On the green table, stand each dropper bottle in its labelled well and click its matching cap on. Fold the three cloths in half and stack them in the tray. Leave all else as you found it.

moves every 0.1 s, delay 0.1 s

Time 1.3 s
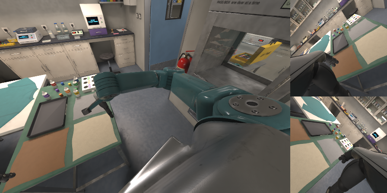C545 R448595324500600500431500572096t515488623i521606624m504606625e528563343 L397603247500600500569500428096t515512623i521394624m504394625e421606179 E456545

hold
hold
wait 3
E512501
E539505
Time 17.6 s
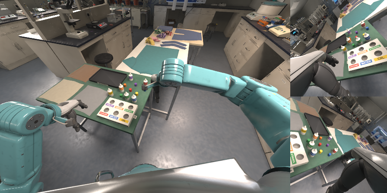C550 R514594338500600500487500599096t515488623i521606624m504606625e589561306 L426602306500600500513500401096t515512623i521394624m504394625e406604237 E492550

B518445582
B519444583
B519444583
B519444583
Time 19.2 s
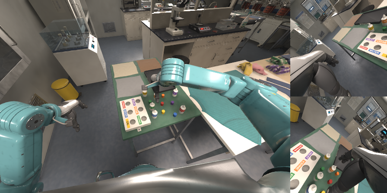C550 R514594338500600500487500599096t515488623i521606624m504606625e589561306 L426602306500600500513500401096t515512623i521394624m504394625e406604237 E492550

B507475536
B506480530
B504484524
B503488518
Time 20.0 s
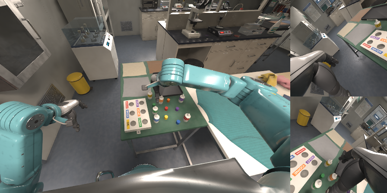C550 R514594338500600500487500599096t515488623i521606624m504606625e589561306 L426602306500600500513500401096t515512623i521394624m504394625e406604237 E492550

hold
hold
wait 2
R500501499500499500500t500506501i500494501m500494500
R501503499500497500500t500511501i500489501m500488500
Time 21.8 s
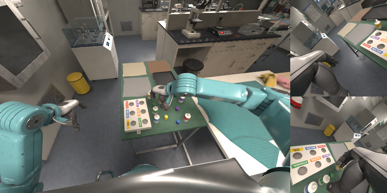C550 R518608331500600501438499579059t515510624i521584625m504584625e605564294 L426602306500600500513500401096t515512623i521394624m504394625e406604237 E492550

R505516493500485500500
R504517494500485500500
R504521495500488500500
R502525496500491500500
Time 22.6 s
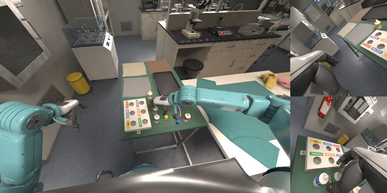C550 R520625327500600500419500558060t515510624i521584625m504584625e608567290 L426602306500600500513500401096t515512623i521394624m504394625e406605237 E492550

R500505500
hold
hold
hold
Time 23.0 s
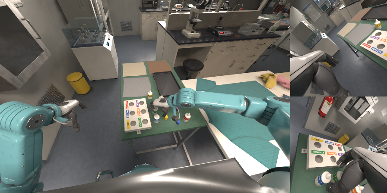C550 R520627327500600500419500558060t515510624i521584625m504584625e608568290 L426602306500600500513500401096t515512623i521394624m504394625e406604237 E492550

R500503500
R499507500
R499514499
R499519499499501500500
R499522499
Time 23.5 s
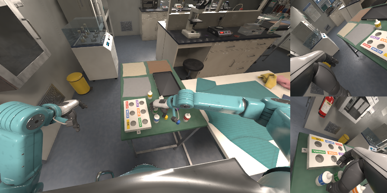C550 R520631327500600500419500559060t515510624i521584625m504584625e607570289 L426602306500600500513500401096t515512623i521394624m504394625e406604237 E492550

R499522500500500500500
R499522500
R500521500
R500516500
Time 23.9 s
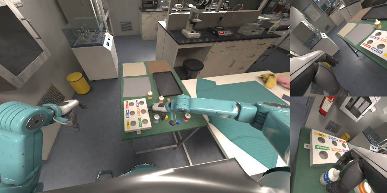C550 R520641327500600500419500559060t515510624i521584625m504584625e605574288 L426602306500600500513500401096t515512623i521394624m504394625e406604237 E492550

R500510500
R500505500
hold
hold
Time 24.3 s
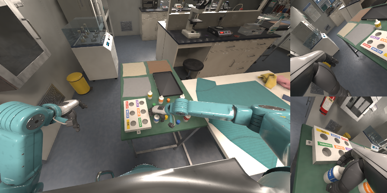C550 R520644327500600500419500559060t515510624i521584625m504584625e604576288 L426602306500600500513500401096t515512623i521394624m504394625e406604237 E492550

hold
Rt500505500i500495500m500495500
hold
Rt500505500i500495500m500495500
Rt500504500i500495500m500495500
Rt500504500i500495500m500495500
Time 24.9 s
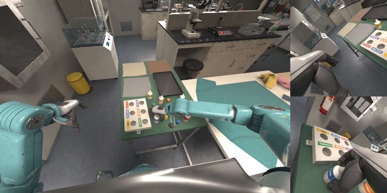C550 R520644327500600500419500559050t515514624i521579625m504579625e604576288 L426602306500600500513500401096t515512623i521394624m504394625e406604237 E492550

Rt500504500i500495500m500495500
Rt500504500i500496500m500495500
Rt500504500i500496500m500495500
Rt500504500i500496500m500495500
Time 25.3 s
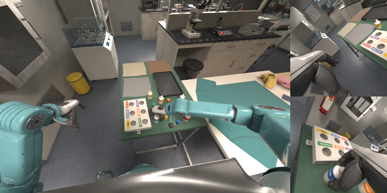C550 R520644327500600500419500559039t515519624i521573625m504573625e604576288 L426602306500600500513500401096t515512623i521394624m504394625e406604237 E492550

Rt500504500i500496500m500495500
Rt500505500i500496500m500495500
Rt500505500i500496500m500495500
Rt500502500i500499500m500499500
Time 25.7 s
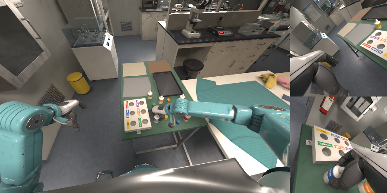C550 R520644327500600500419500559031t516522625i521569625m504568626e604576288 L426602306500600500513500401096t515512623i521394624m504394625e406604237 E492550

Rt500507498i500497499m500499499
Rt500513497i500494498m500497498
Rt501514497i500493498
Ri499491498m500495498
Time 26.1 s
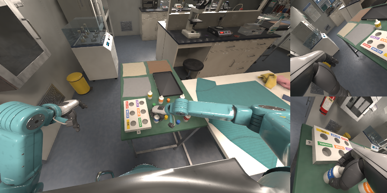C550 R520644327500600500419500559029t515524624i521569625m504568625e604576288 L426602306500600500513500401096t515512623i521394624m504394625e406605237 E492550

hold
hold
R500496500
R500491500
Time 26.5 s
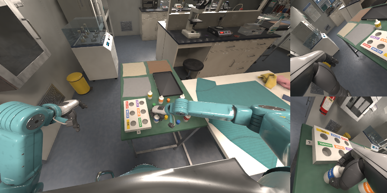C550 R520644327500600500419500559029t516524624i521568625m504567625e605576288 L426602306500600500513500401096t515512623i521394624m504394625e406605237 E492550

R500483500
R500476500
R500467500
R499461500
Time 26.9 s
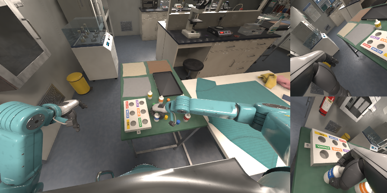C550 R520636327500600500419500559029t516524624i521568625m504567625e607572289 L426602306500600500513500401096t515512623i521394624m504394625e406605237 E492550

R494461501e501483510
R487467503
R475478506
R465488509
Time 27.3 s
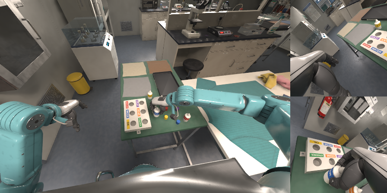C550 R516621328500600500419500559029t516524624i521568625m504567625e604567294 L426602306500600500513500401096t515512623i521394624m504394625e406604237 E492550

R459496511
R456498512
R455500511
R455500511t500513497i500492498
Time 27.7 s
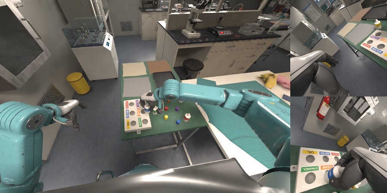C550 R499620333500600500419500559029t516524624i521568625m504567625e587571302 L426602306500600500513500401096t515512623i521394624m504394625e406604237 E492550

R457502511e459502514
R461505510e462501510
R471515507
R481522505
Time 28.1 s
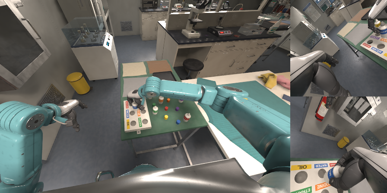C550 R482621337500600499419501559029t515524624i521568625m504567625e571572307 L426602306500600500513500401096t515512623i521394624m504394625e406604237 E492550

R491527502
R497526500
R500520500
R500513500
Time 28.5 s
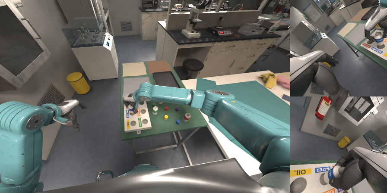C550 R478632338500600500419501559029t515524624i521568625m504567625e568577305 L426602306500600500513500401096t515512623i521394624m504394625e406604237 E492550

hold
hold
hold
R500500500
R500502500
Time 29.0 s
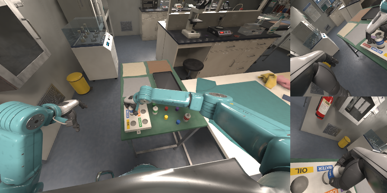C550 R478634338500600500419500559029t515524624i521568625m504567625e568577304 L426602306500600500513500401096t515512623i521394624m504394625e406604237 E492550

R500504500
R499505500
R499505500
R500506500
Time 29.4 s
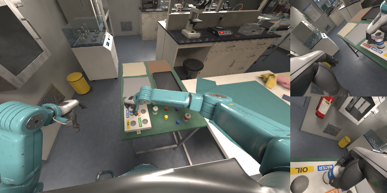C550 R478636338500600500419500559029t515524624i521568625m504567625e567578304 L426602306500600500513500401096t515512623i521394624m504394625e406604237 E492550

R501506500
R500505500
R500505500
R500506500
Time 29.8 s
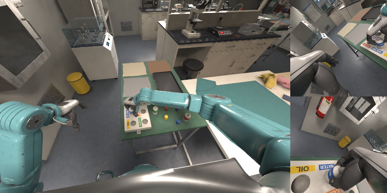C550 R478638338500600500419500559029t515524624i521568625m504567625e567579303 L426602306500600500513500401096t515512623i521394624m504394625e406604237 E492550

R500506500
R500506500
R500506500
R500506500
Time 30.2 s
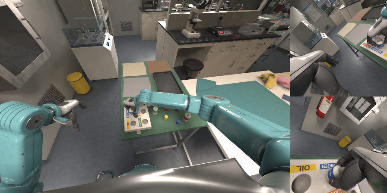C550 R478641338500600500419500559029t515524624i521568625m504567625e566580302 L426602306500600500513500401096t515512623i521394624m504394625e406604237 E492550

R500505500
R500505500
R500505500
R500505500
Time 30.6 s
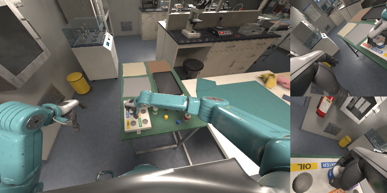C550 R478643338500600500419500559029t515524624i521568625m504567625e566581302 L426602306500600500513500401096t515512623i521394624m504394625e406604237 E492550

R500505499
R500500500
hold
R500500500
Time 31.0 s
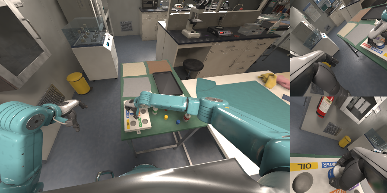C550 R478643338500600500419500559029t515524624i521568625m504567625e566581302 L426602306500600500513500401096t515512623i521394624m504394625e406604237 E492550

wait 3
Rt500509498i500495499m500497500
Rt500503500i500498500m500499500
Rt500499500i500501500m500501500
Rt500499500i500501500
Rt500498500i500502500m500502500
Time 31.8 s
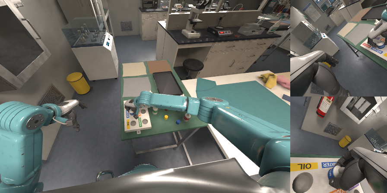C550 R478643338500600500419500559032t515522625i521570625m504569625e566581302 L426602306500600500513500401096t515512623i521394624m504394625e406604237 E492550

Rt500498500i500502500m500503500
Rt500494500i500507500m500507500
Rt500490500i500511500m500512500
hold
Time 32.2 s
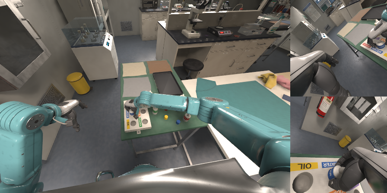C550 R478643338500600500419500559044t515517625i521576625m504576625e566581302 L426602306500600500513500401096t515512623i521394624m504394625e406604237 E492550

hold
hold
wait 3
R500496499t500499500i500502500m500502500
R500492499
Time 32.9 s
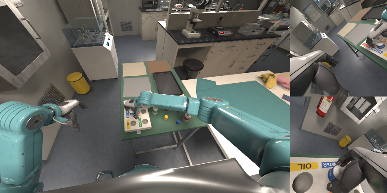C550 R478643338500600500419500559055t515512625i521582625m504582625e566581302 L426602306500600500513500401096t515512623i521394624m504394625e406604237 E492550

R500484500
R500476501
R501468501
R503464500
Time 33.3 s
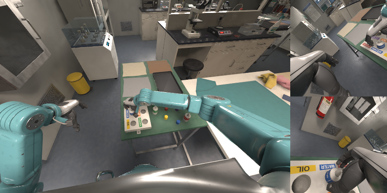C550 R478635338500600500419500559058t515511625i521583625m504584625e568578304 L426602306500600500513500401096t515512623i521394624m504394625e406604237 E492550

R508467501
R516475502
R527486504
R535494505e533491497
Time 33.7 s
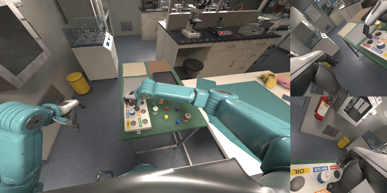C550 R483623338500600500419500559058t515511625i521583625m504584625e575573305 L426602306500600500513500401096t515512623i521394624m504394625e406604237 E492550

R540498506e536491494
R541500506e536492491
R541501506500500500500e535493489
R540501505e533492488
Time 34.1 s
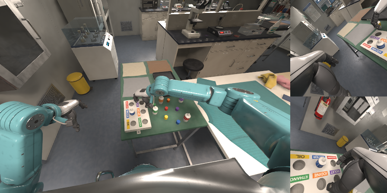C550 R499622341500600500419500559058t515511625i521583625m504584625e589570302 L426602306500600500513500401096t515512623i521394624m504394625e406605237 E492550

R539502505
R537504505
R529513504
R519523503
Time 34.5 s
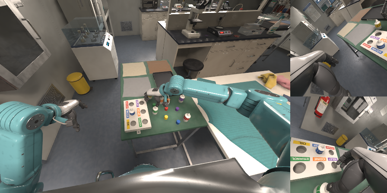C550 R515623343500600501419499559058t515511625i521583625m504584625e600568296 L426602306500600500513500401096t515512623i521394624m504394625e406604237 E492550

R510532501
R503537501
R500535500
R500529500
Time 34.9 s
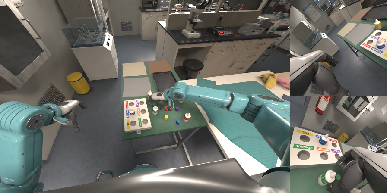C550 R519637343500600500419500559058t515511625i521583625m504584625e599573294 L426602306500600500513500401096t515512623i521394624m504394625e406604237 E492550

R500520500
R500512500
R500505500
hold
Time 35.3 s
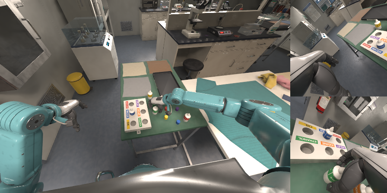C550 R519644343500600500419500559058t515511625i521583625m504584625e598576293 L426602306500600500513500401096t515512623i521394624m504394625e406604237 E492550

R500500500
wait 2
Rt500505500i500495500m501495500
hold
Ri500495500m500495500
Rt500504500i500495500m500495500
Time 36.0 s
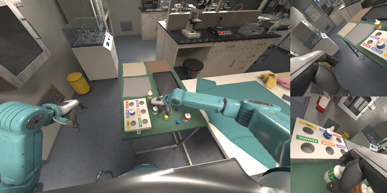C550 R519645343500600500419500559050t515515625i521579625m504579625e598576293 L426602306500600500513500401096t515512623i521394624m504394625e406604237 E492550

Rt500504500i500495500m500495500
Rt500504500i500495500m500495500
Rt500504500i500495500m500495500
Rt500505500i500495500m500495500
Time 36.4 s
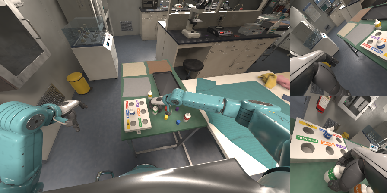C550 R519645343500600500419500559040t515519625i521573625m504574625e598576293 L426602306500600500513500401096t515512623i521394624m504394625e406604237 E492550

Rt500505500i500495500m500495500
Rt500505500i500495500m500495500
Rt500501500i500495500m500495500
Rt500504499i500499500m500499500
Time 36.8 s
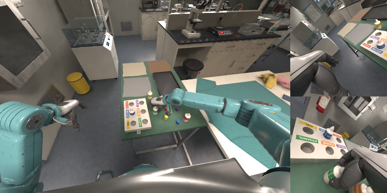C550 R519645343500600500419500559031t515522625i521568626m504568626e598576293 L426602306500600500513500401096t515512623i521394624m504394625e406604237 E492550

Rt501510498i499496499m500499499
Rt501516496i499494498m500498498
hold
Rt501514497i500491498m500494499
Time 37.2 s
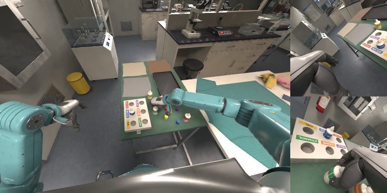C550 R519645343500600500419500559029t515525624i521569625m504569625e598576293 L426602306500600500513500401096t515512623i521394624m504394625e406604237 E492550

Rm500494499
hold
hold
R500497500
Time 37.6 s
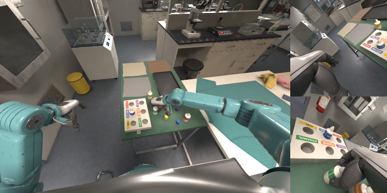C550 R519645343500600500419500559029t515524624i521568625m504568625e598576293 L426602306500600500513500401096t515512623i521394624m504394625e406604237 E492550

R500492500
R500484500
R499477500
R499468500e507484505
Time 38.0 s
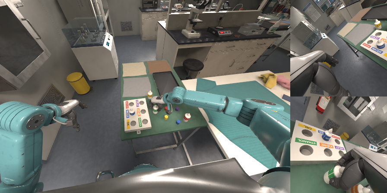C550 R519639343500600500419500559029t515524624i521568625m504568625e599573294 L426602306500600500513500401096t515512623i521394624m504394625e406605237 E492550

R498463498
R494467492
R488474485
R481484478
